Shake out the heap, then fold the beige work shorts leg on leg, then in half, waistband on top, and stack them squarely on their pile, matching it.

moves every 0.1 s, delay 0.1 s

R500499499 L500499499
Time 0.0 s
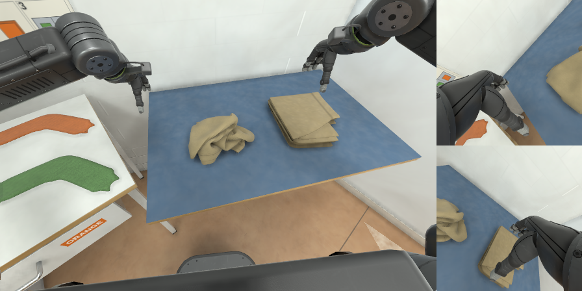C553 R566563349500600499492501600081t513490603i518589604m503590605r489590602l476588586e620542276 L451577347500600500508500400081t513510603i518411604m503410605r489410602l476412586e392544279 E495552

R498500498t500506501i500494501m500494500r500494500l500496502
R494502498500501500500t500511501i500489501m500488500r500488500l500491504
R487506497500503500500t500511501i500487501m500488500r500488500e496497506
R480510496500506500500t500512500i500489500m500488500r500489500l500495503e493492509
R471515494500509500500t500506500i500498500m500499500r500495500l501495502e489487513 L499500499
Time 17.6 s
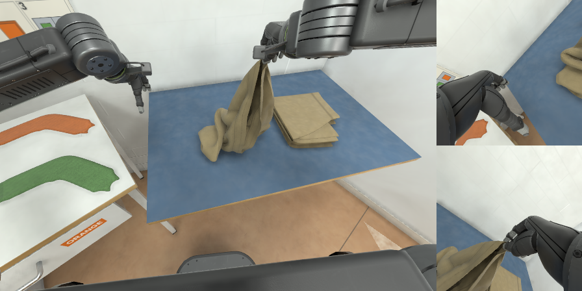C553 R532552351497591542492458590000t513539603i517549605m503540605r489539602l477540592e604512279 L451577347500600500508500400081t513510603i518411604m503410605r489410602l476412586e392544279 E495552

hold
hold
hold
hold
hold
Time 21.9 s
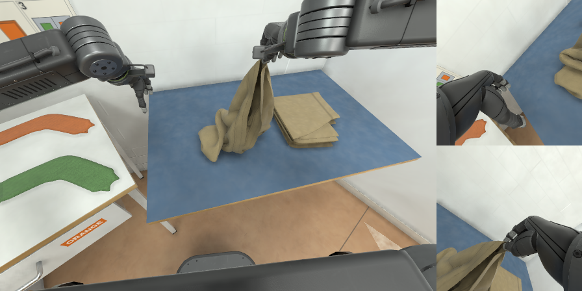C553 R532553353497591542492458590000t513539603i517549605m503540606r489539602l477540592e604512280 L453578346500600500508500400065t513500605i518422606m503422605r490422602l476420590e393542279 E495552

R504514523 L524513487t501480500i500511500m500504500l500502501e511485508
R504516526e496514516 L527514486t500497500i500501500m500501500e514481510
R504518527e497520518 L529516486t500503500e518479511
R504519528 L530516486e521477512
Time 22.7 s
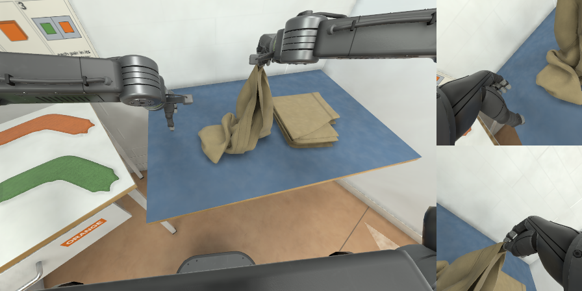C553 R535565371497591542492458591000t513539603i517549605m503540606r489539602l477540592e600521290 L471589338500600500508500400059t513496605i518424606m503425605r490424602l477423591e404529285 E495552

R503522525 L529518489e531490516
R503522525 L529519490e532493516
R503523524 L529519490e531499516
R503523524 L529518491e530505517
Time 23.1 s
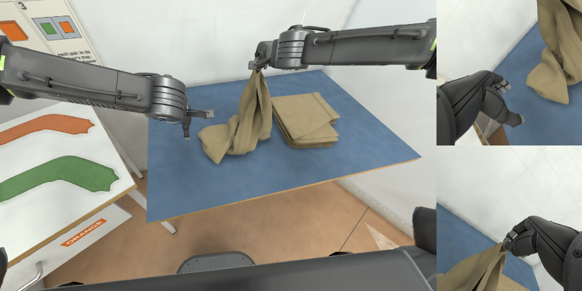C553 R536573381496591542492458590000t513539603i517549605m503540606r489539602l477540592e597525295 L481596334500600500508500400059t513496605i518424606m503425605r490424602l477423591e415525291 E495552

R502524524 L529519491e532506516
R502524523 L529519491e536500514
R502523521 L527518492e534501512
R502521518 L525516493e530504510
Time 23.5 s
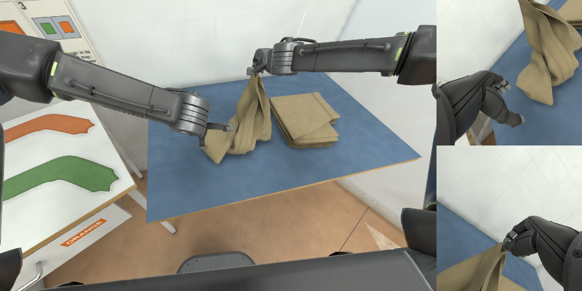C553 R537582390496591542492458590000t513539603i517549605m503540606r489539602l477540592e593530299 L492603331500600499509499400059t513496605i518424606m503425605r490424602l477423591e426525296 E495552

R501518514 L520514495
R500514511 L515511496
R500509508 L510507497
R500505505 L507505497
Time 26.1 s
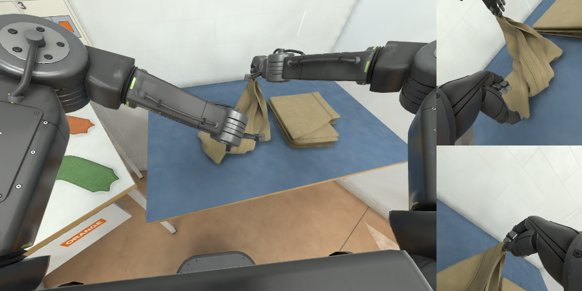C553 R538591397496591542492458590000t513539603i517549605m503540606r489539602l477540592e589537304 L512613334499600500505500400052t512492605i518428606m503427605r490426602l476425592e445532302 E495552

L525519514501503499500e517533507
L521520512501504499500e511537506
L517522511e510539505
L514524510501502500500e507540503
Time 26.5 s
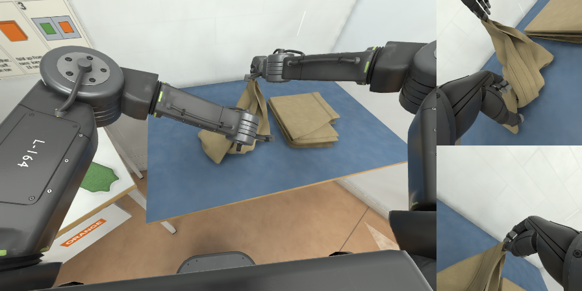C553 R538591397496591542492458590000t513539603i517549605m503540606r489539602l477540592e589537304 L520619339500600500502500400055t512494605i518427605m503427605r490426602l476425592e452542304 E495552

L512527509e507545501
L510530508e506548499
L507530506e504545497
L504528505e503538496
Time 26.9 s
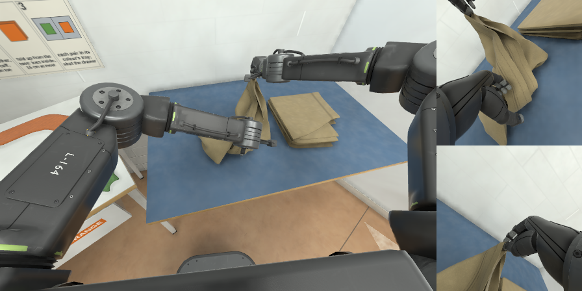C553 R538591397496591542492458590000t513539603i517549605m503540606r489539602l477540592e589537304 L525630343499600500500500400055t512494605i518427605m503427605r490426602l476425592e455556305 E495552

L502521503e502529496
L500514501e499522496
L499507500
hold
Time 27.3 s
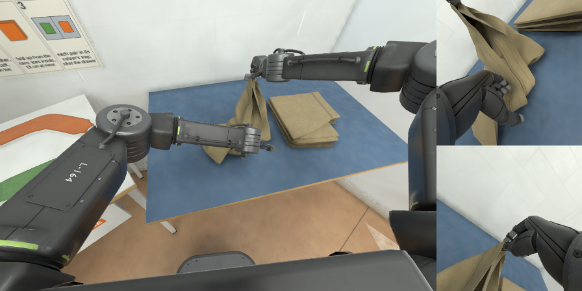C553 R538591397496591542492458590000t513539603i517549605m503540606r489539602l477540592e589537303 L526636344499600500500500400055t512494605i518427605m503427605r490426602l476425592e456567304 E495552

hold
L499500499
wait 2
L499501499
L499502499i500501500e500505499
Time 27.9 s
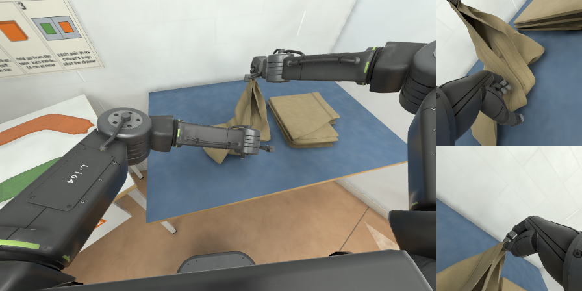C553 R538591397496591542492458590000t513539603i517549605m503540606r489539602l477540592e589537304 L526637344500600501500501400055t512494605i518427605m503427605r490426602l476425592e456569303 E495552

L499504499e499510498
L499505499e498513497
L499505499e499512497
L500505499e499514496
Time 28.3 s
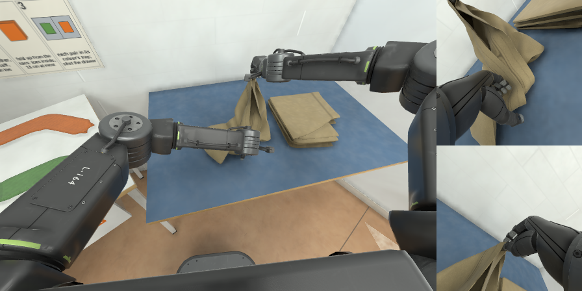C553 R538591397496591542492458590000t513539603i517549605m503540606r489539602l477540592e589537304 L526638344500600501500501400055t512494605i518427605m503427605r490426602l476425592e455571303 E495552

L500506499e499513496
L500506499e499513496
L499506499e499512496
L499506499e499512496
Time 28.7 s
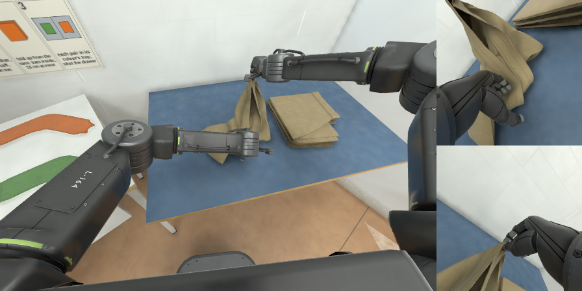C553 R538591397496591542492458590000t513539603i517549605m503540606r489539602l477540592e589537304 L526640345500600501500501400055t512494605i518427605m504427605r490426602l476425592e455575302 E495552

L499507499e500511496
L499499499l501500500e499498500
hold
hold
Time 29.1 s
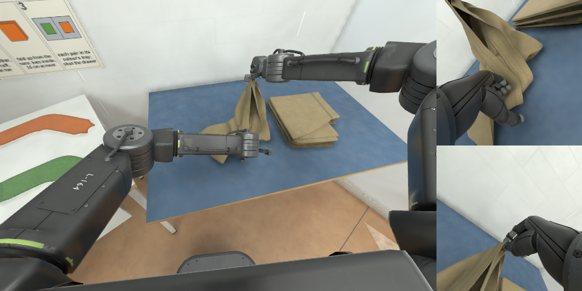C552 R538591397496591542492458590000t513539603i517549605m503540606r489539602l477540592e589537304 L526641345499600501500501400055t512494605i518427605m504427605r490426602l477425592e455578301 E495552

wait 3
Lr499501500
hold
Li500500499
L499501499
L499502499
Li500500501
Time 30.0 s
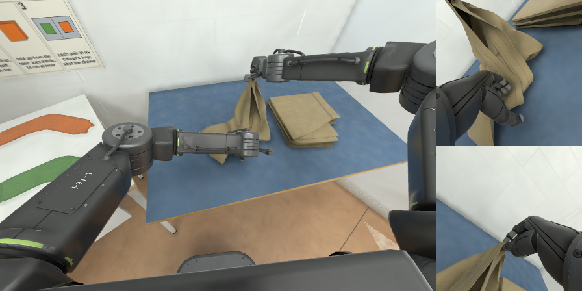C553 R538591397496591542492458590000t513539603i517549605m503540606r489539602l477540592e589537304 L526641345500600501500501400055t512494605i518427605m504427605r489426602l477425592e455577301 E495552

hold
Lm499499501r500501500
Ll499500500
hold
Lm500499500
Lt500498500i500502500m500503500r500503500l500502500
Lt500496500i500504500m500505500r500505500l500504500
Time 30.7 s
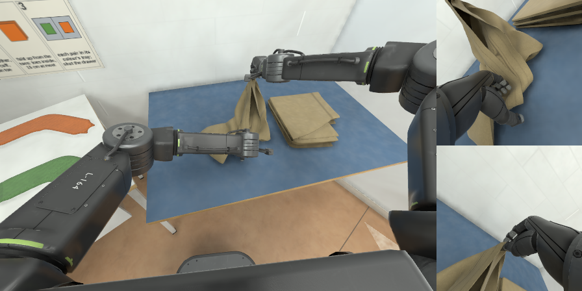C553 R538591397496591542492458590000t513539603i517549605m503540606r489539602l477540592e589537304 L526641345500600501500501400055t512494605i517427605m503427606r489427602l477426592e455577301 E495552

Li500504500m500505500r500505500l500503500
L499501498t500496500i500505500m500505500r500505500l499500499
Lt500496500i500505500m500505500r500505500l499498498
Lt500496500i500505500m500505500r500505500
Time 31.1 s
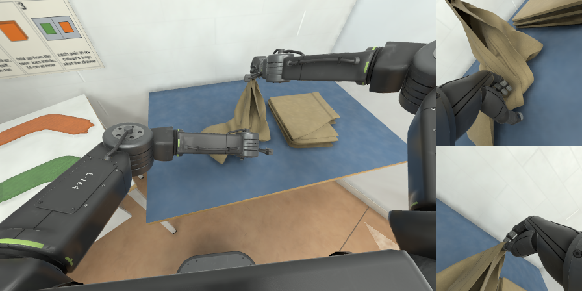C553 R538591397496591542492458590000t513539603i517549605m503540606r489539602l477540592e589537304 L526641345500600501500501400047t512491605i517430605m503431606r489431602l478432593e455577301 E495552

Lt500496500i500505500m500505500r500505500l499494498
Lt500496500i500505500m500506500r500505500
Lt500496500i500505500m500506500r500505500
Lt500495500i500505500m500506500r500505500l500499500
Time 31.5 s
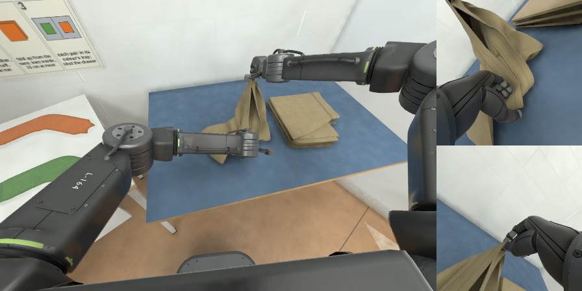C553 R538591397496591542492458590000t513539603i517549605m503540606r489539602l477540592e589537304 L526641345500600501500501400038t513486605i517435606m503437606r489436602l477426591e455577301 E495552

Li500506500m500506500r500505500
Lt500495500i500506500m500506500r500505500
Lt500495500i500506500m500506500r500505500
L499502498t500495500i500507500m500506500r500505500
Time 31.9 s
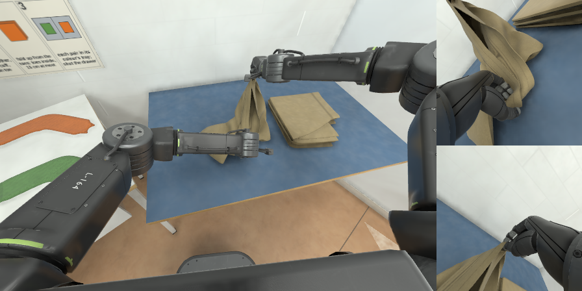C553 R538591397496591542492458590000t513539603i517549605m503540606r489539602l477540592e589537304 L526641345500600501500501400028t513481605i517439606m503443606r489441602l477425591e455577301 E495552

Lt500495499i500508499m500507499r500505500
Lt500495499i500508499m500507499r500506500
Li500509499m500507499r500506500
Li500503499r500506500
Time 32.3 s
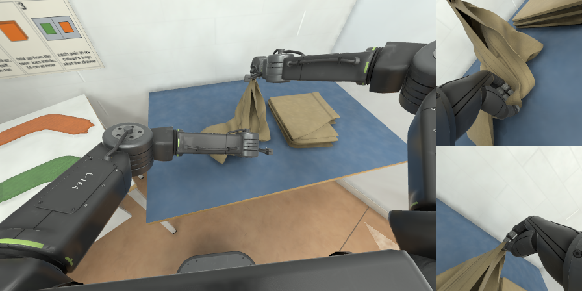C553 R538591397496591542492458590000t513539603i517549605m503540606r489539602l477540592e589537304 L526641345500600501500501400018t513476604i517443606m503449606r489446603l477425591e455577301 E495552

Lt499497500m500506499r500507499
Lm500506499r500507499
L499501498t500497500m500506500r500507499
Lt500496500i500501500m500505500r500506500
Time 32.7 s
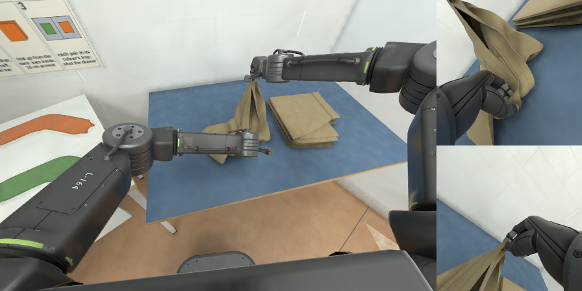C553 R538591397496591542492458590000t513539603i517549605m503540606r489539602l477540592e589537304 L526641345500600501500501400012t513474604i517444605m503455605r489453602l477425591e455577301 E495552

L499502498t500495500m500506499r500506500
Lt500495500m500506499r501506499
Lt500494500m500502499r501505499
Lt500493499
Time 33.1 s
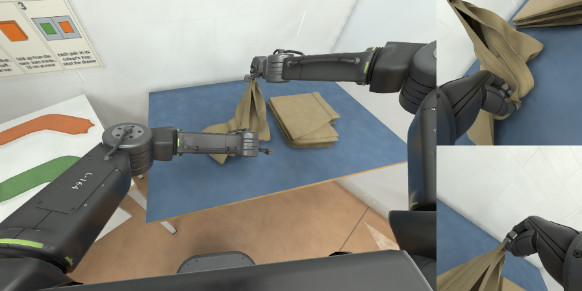C553 R538591397496591542492458590000t513539603i517549605m503540606r489539602l477540592e589537304 L526641345500600501500501400009t513472605i517445605m503457607r489459603l477425591e455577301 E495552

L499502498t500492499
hold
Lt502481492i500510497m501508496r500498500l500502501
Lt504465481i500519493m502513493l500503501
L500502498t507457469i500525489m502517490
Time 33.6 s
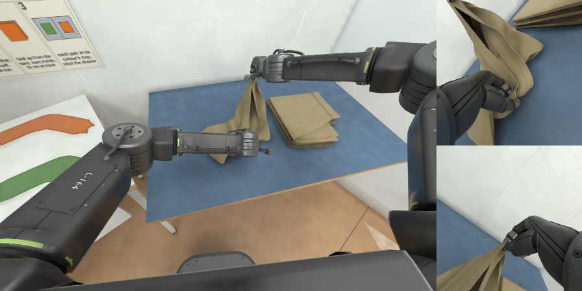C553 R538591397496591542492458590000t513539603i517549605m503540606r489539602l477540592e589537304 L526640345500600501500501400003t513467605i517446605m502456607r489460603l477425592e455577301 E495552

Lt506460471
Lt505463472
L499502498t504465473
Lt503466474
hold
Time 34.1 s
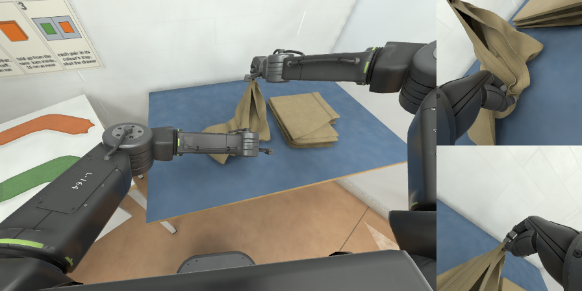C553 R538591397496591542492458590000t513539603i517549605m503540606r489539602l477540592e589537304 L526640345500600501500501400000t517460602i514447604m503457606r490459602l477428592e455577301 E495552

hold
L500501498
hold
hold
L499502498
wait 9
R499498499 L499500498
R499497498 L498498498e497506498
R500496497 L497495498500501499500e495505499
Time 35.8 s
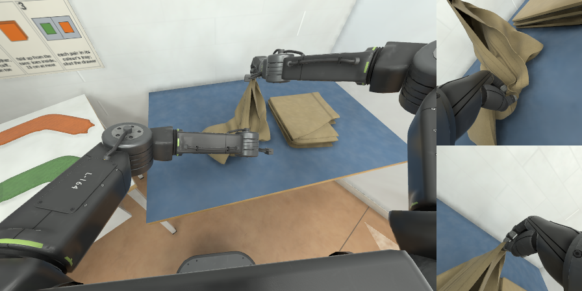C553 R538591397496591542492458590000t513539603i517549605m503540606r489539602l477540592e589537304 L526640345500600501500501400000t518459602i514447604m504458606r490459602l477428592e455577301 E495552

R500495497501499500500 L497491498e494501500
R500494496 L495487498501502500500m501513492e493495502
R500493495501499500500 L494484498t500470476m501511493e493485505
R500491494501499500500 L493480498502502500500t499472477e492476507
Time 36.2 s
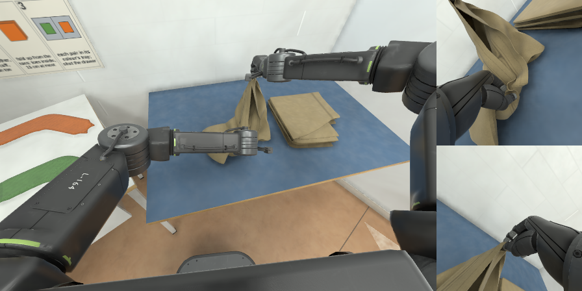C553 R538590397496590543491457590000t513539603i517549605m503540606r489539602l477540592e590536303 L525638344500600501499501400000t520455600i513447604m504463604r490459602l477428592e452577301 E495552

R500490493502499500500 L491477499502502500500t499473478e490471507
R500488492502499500500 L488472499502502499500t498474479e486472506
R500487491502498500500 L486470498502503500500m501506496e484470505
R500485490502497500500 L484467498503503499500t497477481e482466504
